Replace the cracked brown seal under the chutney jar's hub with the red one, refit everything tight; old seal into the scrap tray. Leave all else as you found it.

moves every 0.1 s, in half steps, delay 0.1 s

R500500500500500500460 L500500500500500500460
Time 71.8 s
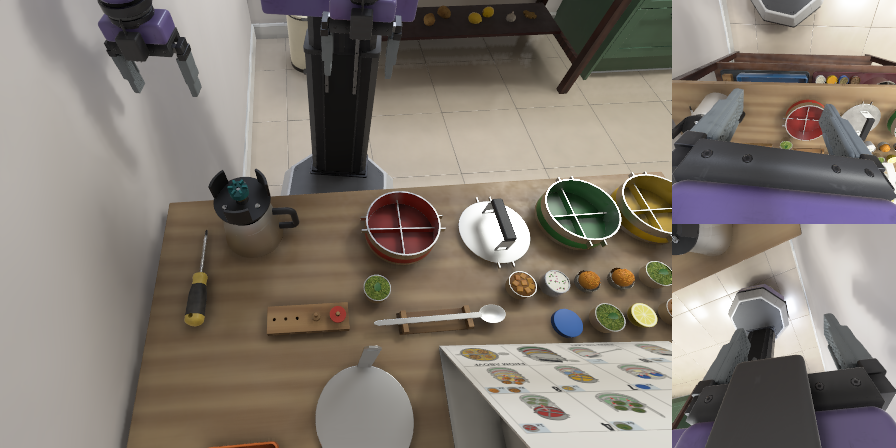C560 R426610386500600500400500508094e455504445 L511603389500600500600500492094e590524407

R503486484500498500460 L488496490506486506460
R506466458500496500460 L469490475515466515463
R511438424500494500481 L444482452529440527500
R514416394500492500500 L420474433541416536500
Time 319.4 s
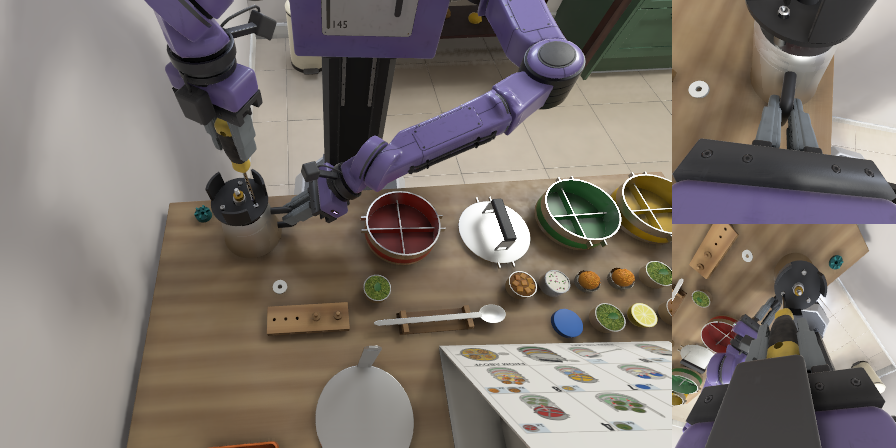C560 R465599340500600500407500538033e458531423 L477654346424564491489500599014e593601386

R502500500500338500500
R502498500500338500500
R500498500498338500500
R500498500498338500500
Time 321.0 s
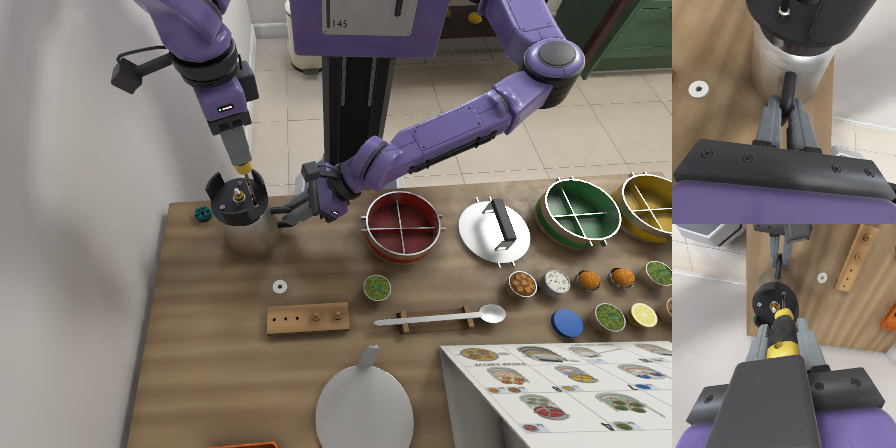C560 R465600341500600500532500405033e429543416 L477654346424564491489500599014e593601386

R500504498502664498500
R500504498502664498500
R498504500500664500500e561468516
R498504500500664500500
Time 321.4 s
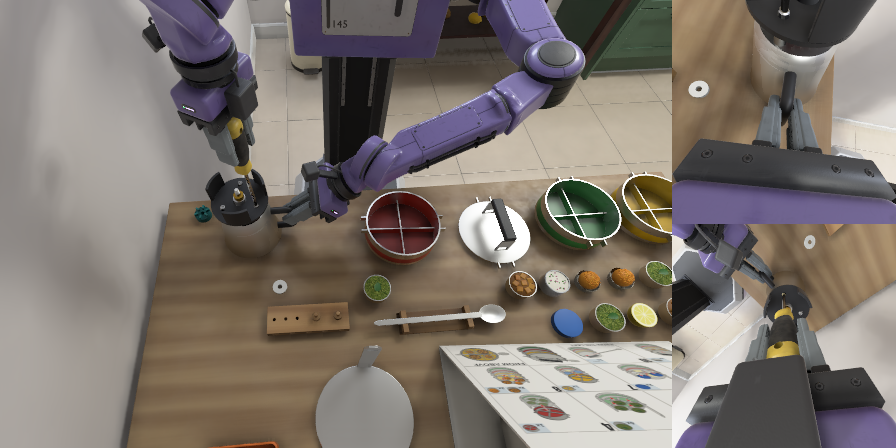C560 R465600340500600500447500415033e438536419 L477654346424564491489500599014e593601386

R498504500502664500500
R498504500502664500500
R498504500502664500500
R498504500502666500500
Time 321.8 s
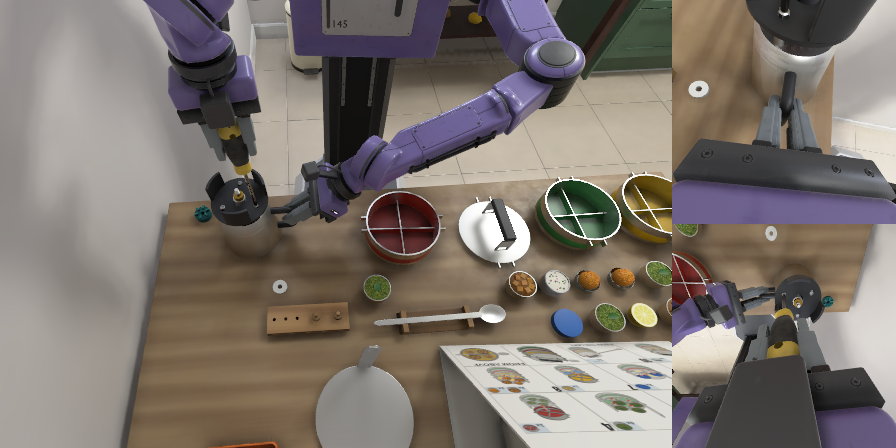C560 R465600340501600500401501488033e448532422 L477654346424565491489500599014e593601386

R498502500502660500500
R498498500502634500500
R498492500502592502500
R500490500500510502500
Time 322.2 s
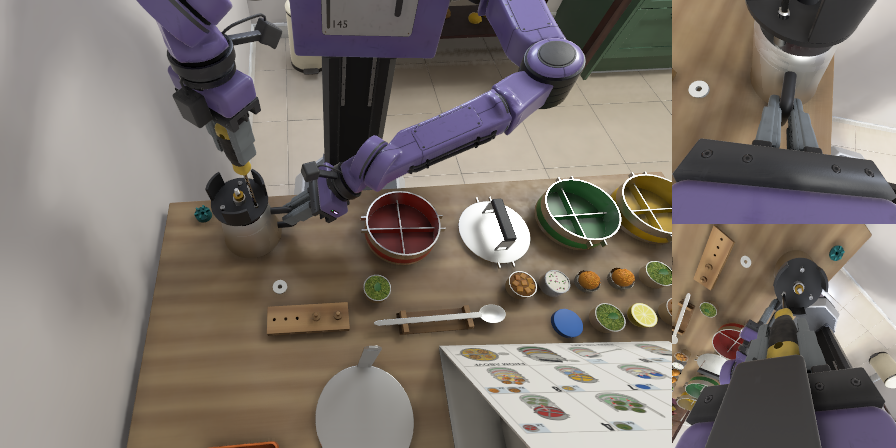C560 R465600340501600500424501565033e459531423 L477654346424565491489500599014e593601386

R500490500500432502500
R502494500500374500500
R502498500500348500500e430506493
R502500500500340500500
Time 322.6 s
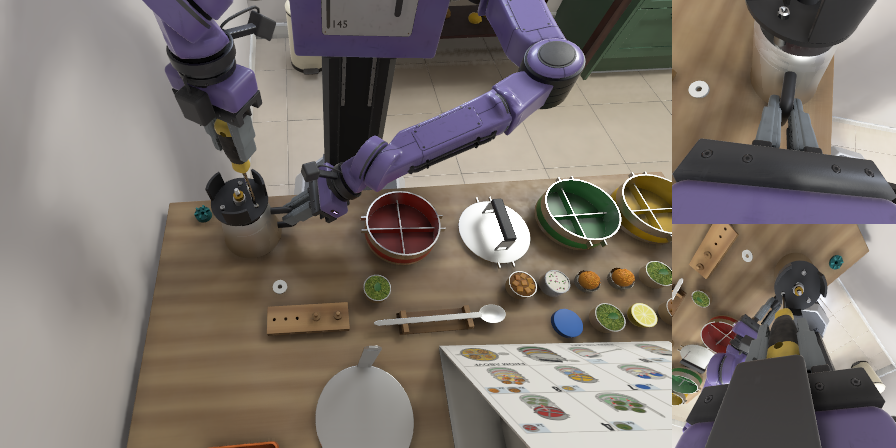C560 R465599340500600500407500538033e458531423 L477654346424564491489500599014e593601386

R502500500498338500500
R502498502498338500500
R502498502498338500500
R502498502500338500500
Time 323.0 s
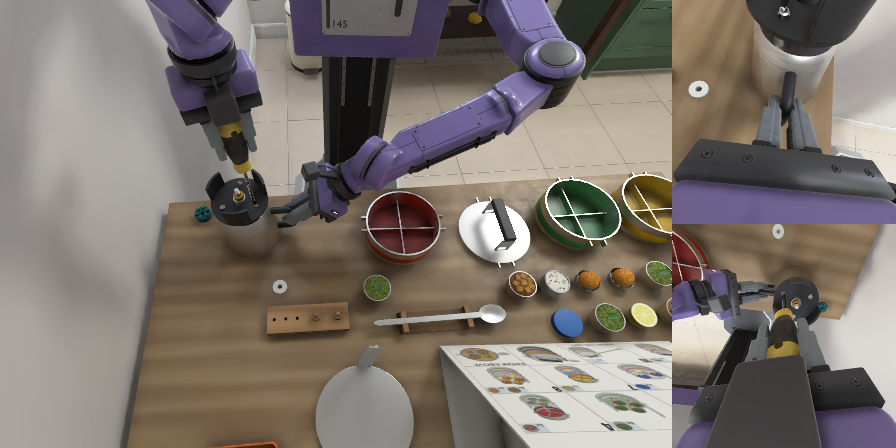C560 R465599340500600500413500452033e446533421 L477654346424565491489500599014e593601386

R500500500500338500500e433536480
R500498500500338500500
R500500500500338500500
R498498500498338500500
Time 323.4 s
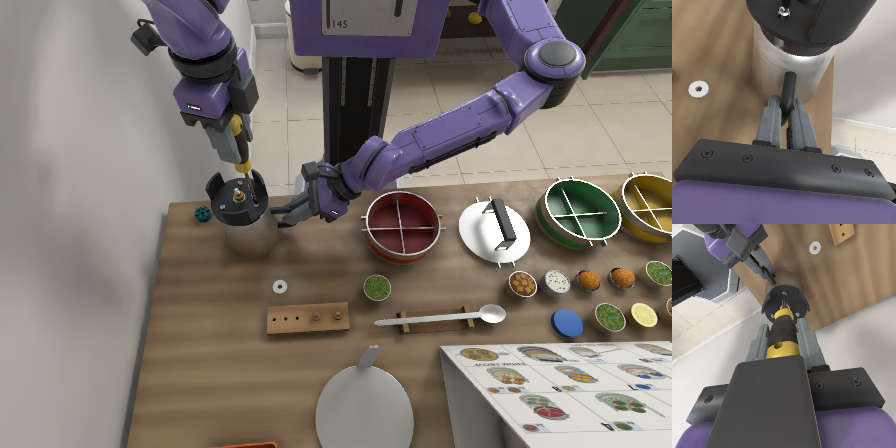C560 R466599340500600500483500401033e436537419 L477654346424565491489500599014e593601386

R500500500498346500500
R500498500498388500500
R500500500500436500500
hold
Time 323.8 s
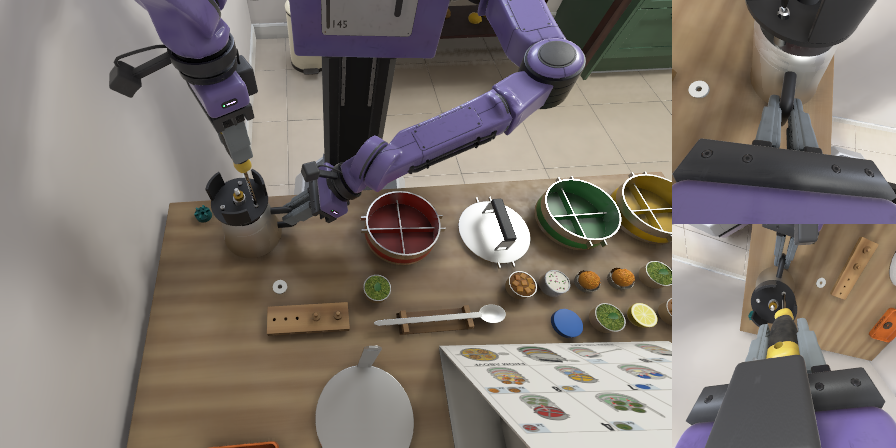C560 R465599340500600500557500418033e428543416 L477654346424564491489500599014e593601386

hold
hold
hold
R500506500500482500500e488512496
R500512500500474500500
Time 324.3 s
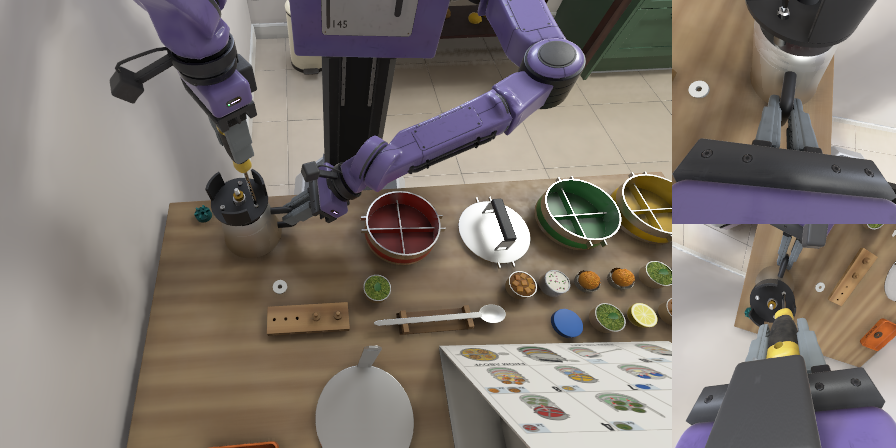C560 R465599340500600500562500422033e427544415 L477654346424564491489500599014e593601386

R500512500500514500500
R500506500500576500500
R502504500500628500500
R502504500500652500500e545460520
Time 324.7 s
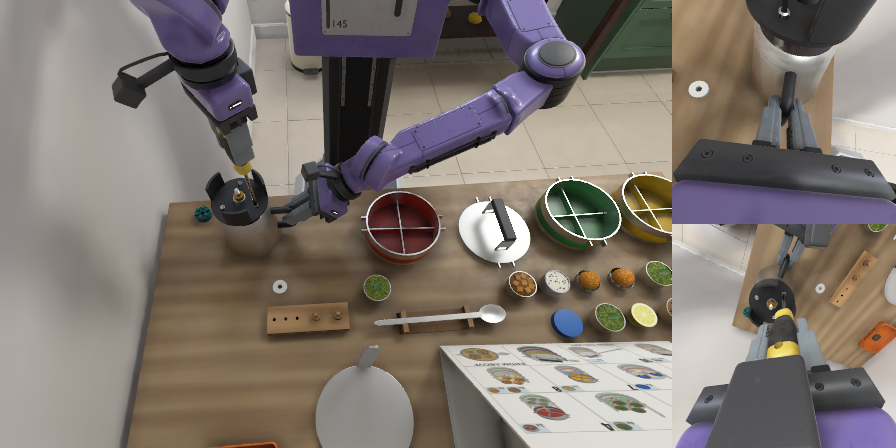C560 R465600340500600500559500419033e427545415 L477654346424564491489500599014e593601386

R502504498500660500500
R500504498500662500500
R500504498502664500500
R500504498500664500500
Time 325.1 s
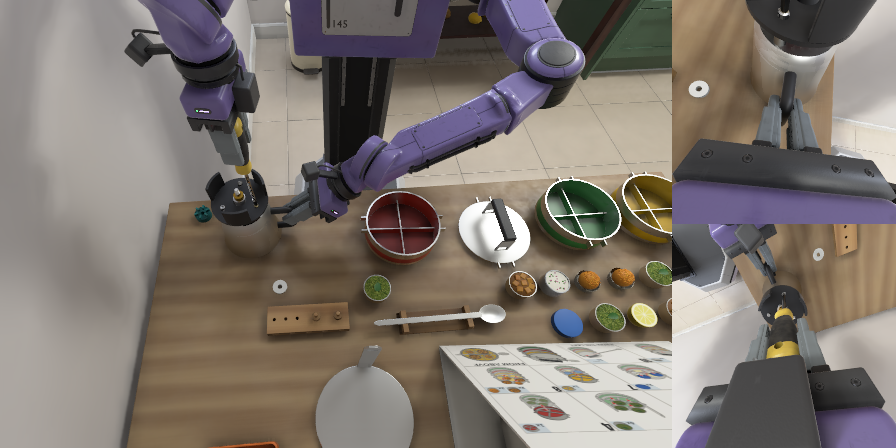C560 R466600340500600500478500402033e435538418 L477654346424565491489500599014e593601386

R498504498500664500500e564472514
R498504498500664500500
R498504498500664498500
R498504498500664500500
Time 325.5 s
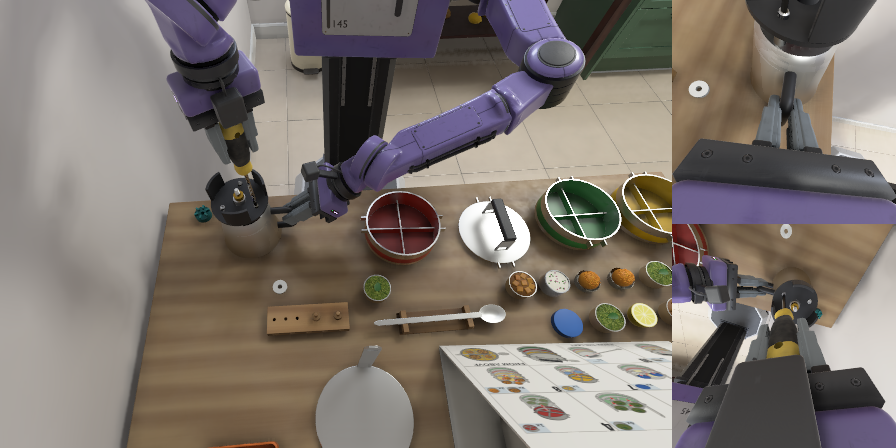C560 R466600340500600500410500457033e445533421 L477654346424565491489500599014e593601386

R498504500500664500500
R498502500502658500500
R498498500502634500500
R500492500502592500500
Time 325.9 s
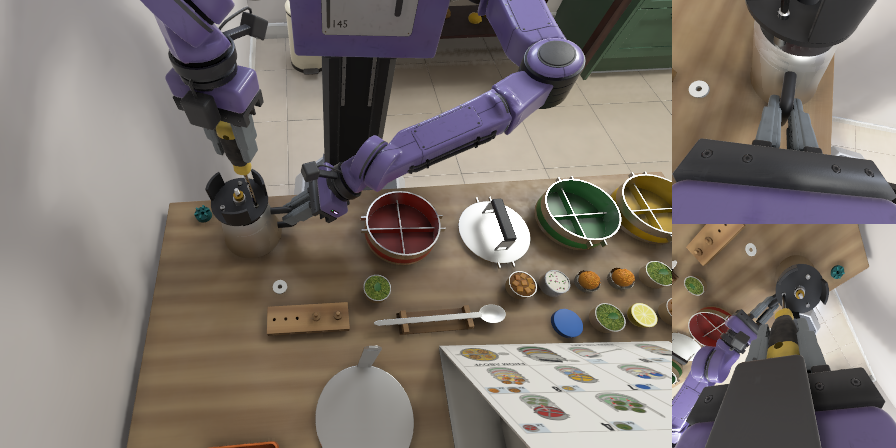C560 R465600340501600500410501543033e456531423 L477654346424565491489500599014e593601386

R500490500500510502500
R500490500500430502500
R500494500498372502500
R502498500500348500500
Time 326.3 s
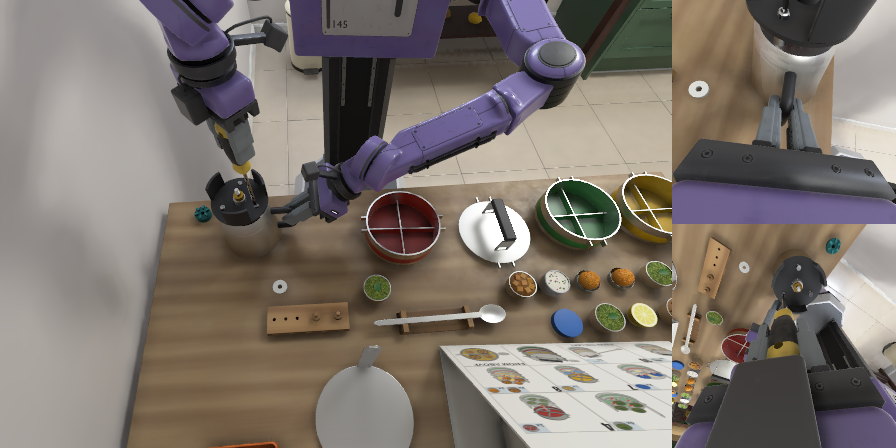C560 R465599340500600500423500563033e459531423 L477654346424565491489500599014e593601386

R502500500500340500500e426512491
R502500500500338500500
R502498500500338500500
R500498502500338500500
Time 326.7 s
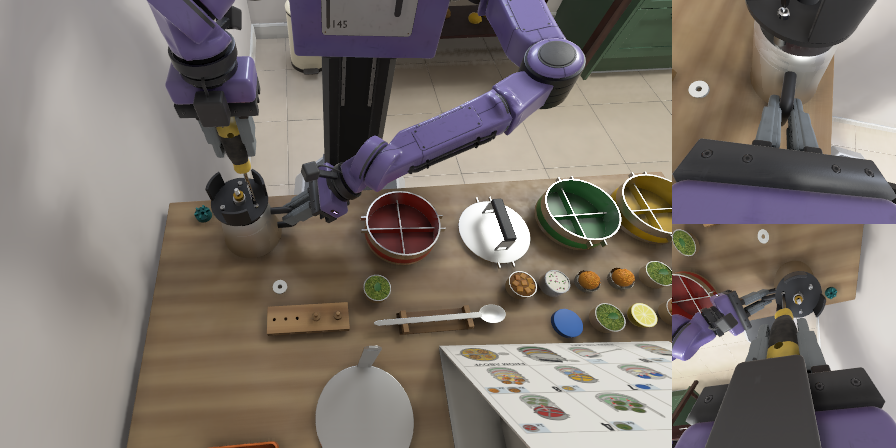C560 R465599340500600500401500483033e449532422 L477654346424565491489500599014e593601386

R500498502500338500500
R500500502500338500500
R500500500500338500500e435538482
R500500500498338500500
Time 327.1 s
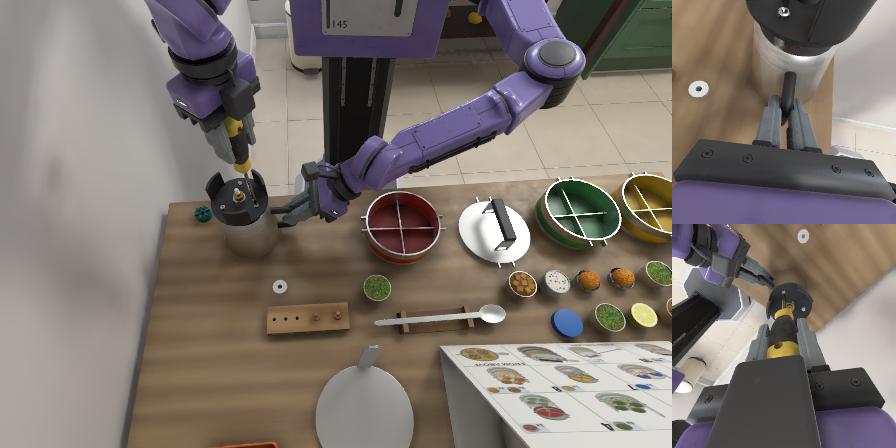C560 R465599340500600500452500412033e438536419 L477654346424565491489500599014e593601386

R500498500498338500500
R500500500500344500500
R500504500500368500500
R500512500500408500500
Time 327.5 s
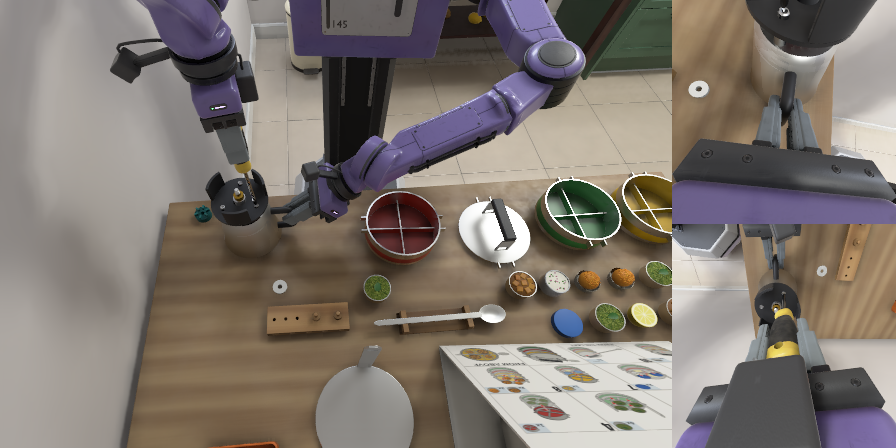C560 R465599340500600500538500407033e429542416 L477654346424565491489500599014e593601386

R500512500500482500500
R500508500500552500500e508492504
R502504500500602500500
R502504500500624500500
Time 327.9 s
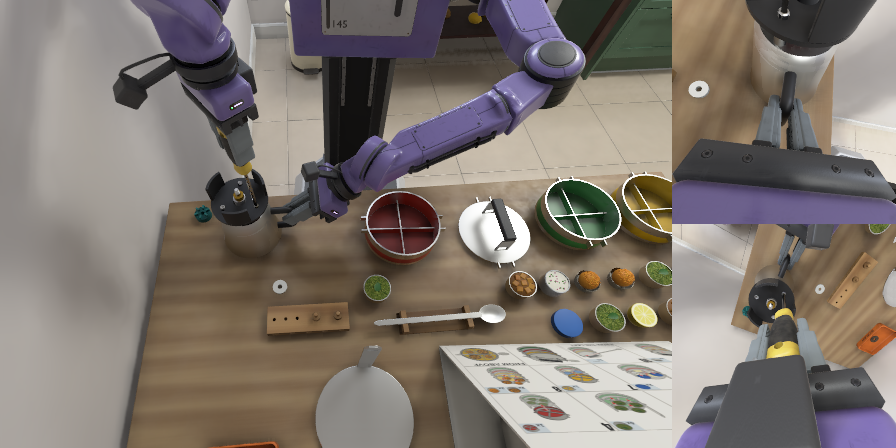C560 R465600340500600500562500421033e427545415 L477654346424565491489500599014e593601386

R500504500500632498500
R500504498500634498500
R500504498500634498500
R500504498502628500500
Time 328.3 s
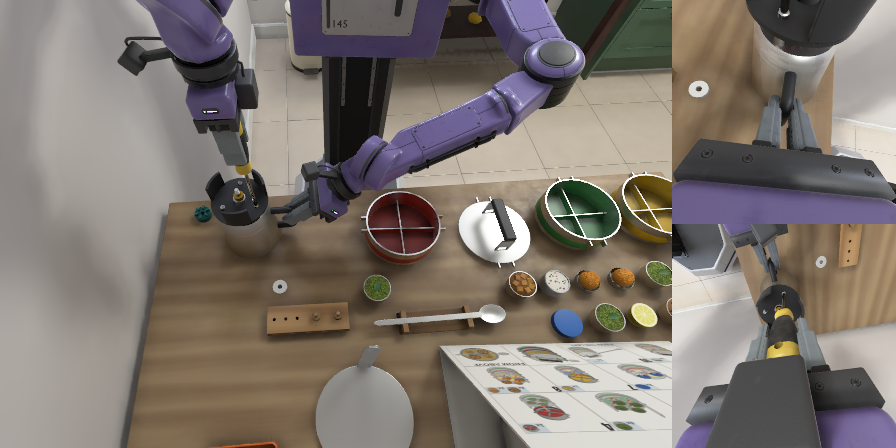C560 R465600341500600500498500400033e432540418 L477654346424565491489500599014e593601386

R500504498500596500500
Re518490505
hold
hold
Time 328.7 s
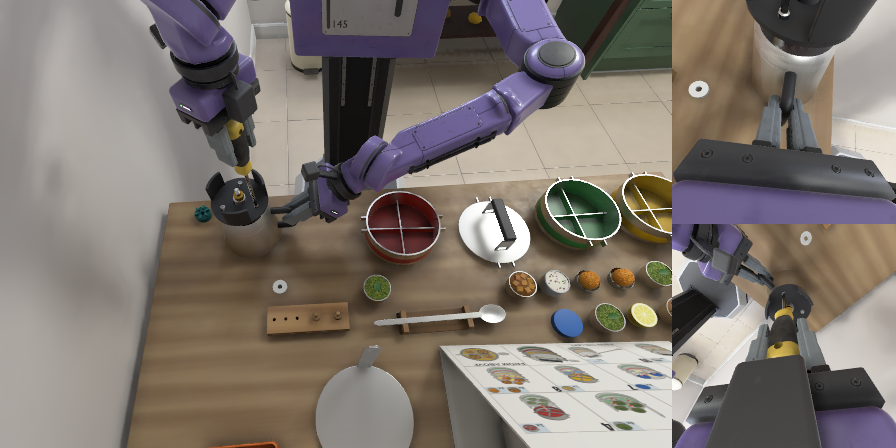C560 R466600340500600500445500416033e439536419 L477654346424565491489500599014e593601386

hold
hold
R500504498500530500500
R498504498500558500500
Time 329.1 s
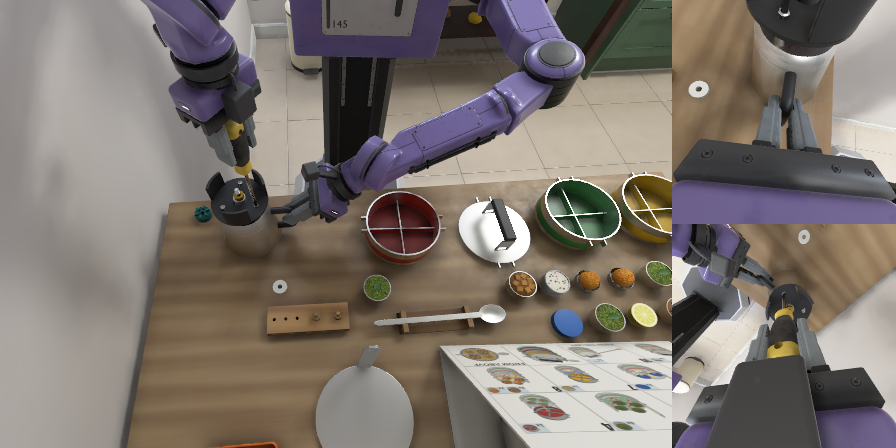C560 R466600340500600500443500418033e439536419 L477654346424564491489500599014e593601386

R498504498500580500500
R498504498500584500500
R498504498500564500500
hold
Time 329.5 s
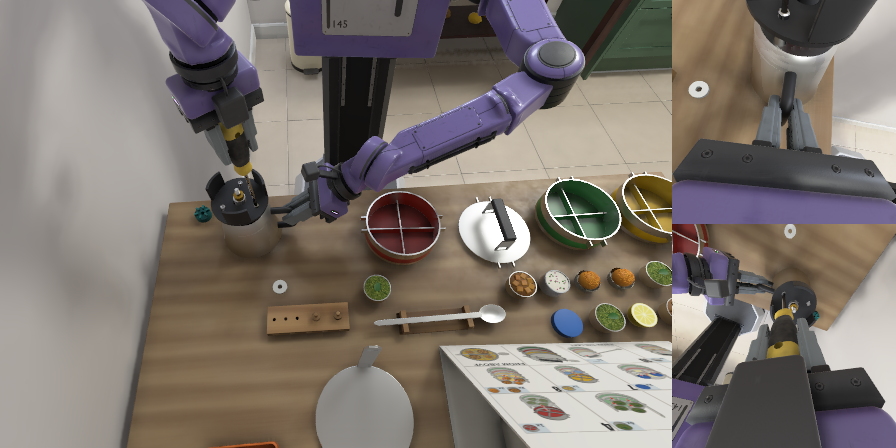C560 R465600340500600500417500444033e443534420 L477654346424564492489500599014e593601386

hold
R500504500498510500500
hold
hold
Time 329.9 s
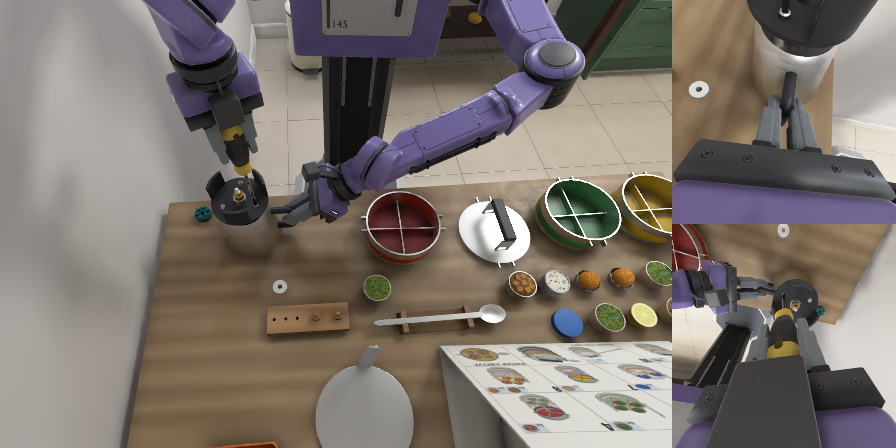C560 R465600340500600500412500452033e445534420 L477654346424564491489500599014e593601386

hold
R498502498500492500500
R498500498500482500500
R498490498500480500500
R500480500498484500500
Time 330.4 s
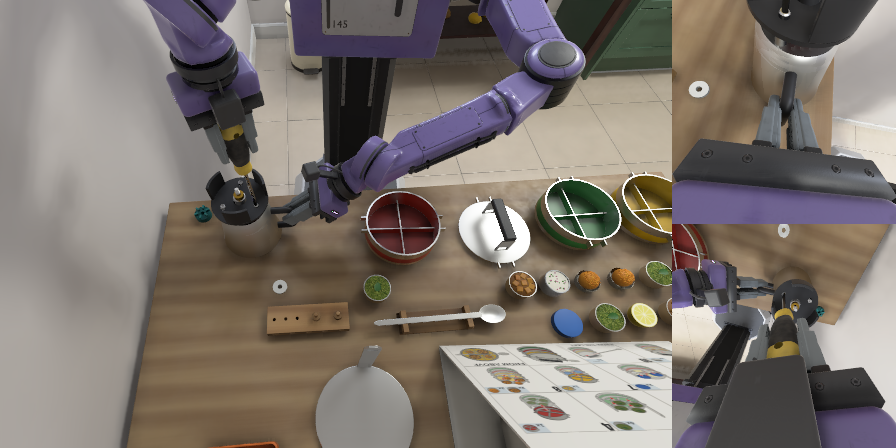C560 R465600340500600500413500450033e444534420 L477654346424564491489500599014e593601386

R502472510498472500500
R501472524498456500500
R494480542500438500500
R484490553500432500500e441498536
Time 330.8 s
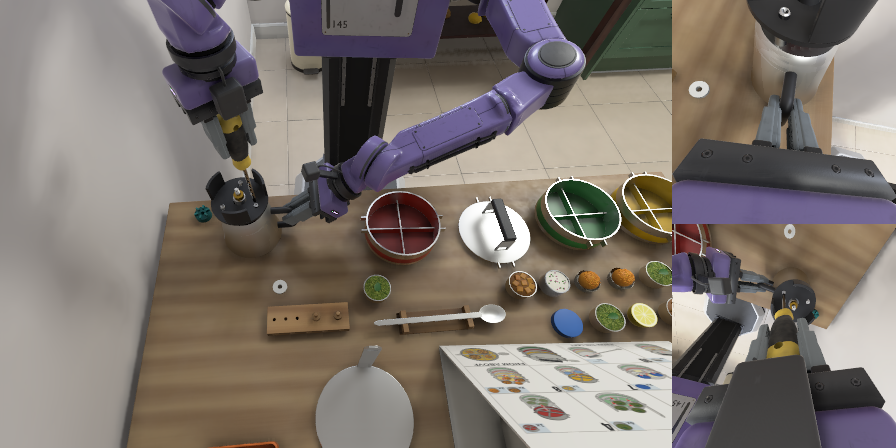C560 R466597341500600500422500437033e442533422 L477654346424564491489500599014e593601386

R472496555500430500500
R462500551500430500500
R459502539500428500500
R461506525500428500500
